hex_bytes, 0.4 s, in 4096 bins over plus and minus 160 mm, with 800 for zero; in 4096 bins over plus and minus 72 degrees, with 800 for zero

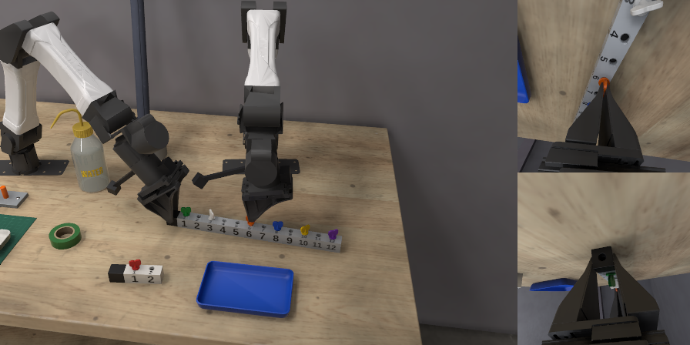R -185 690 834, 60 79 -14, 22 0 98, 25. L -8 663 798, 14 99 -2, 5 1 100, 2. Camera 710, 1 57 82, 100 -1 0

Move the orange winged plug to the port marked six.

7FF8028027FD7FF7FDCF07F97FF7F57FA7FD7EDD13
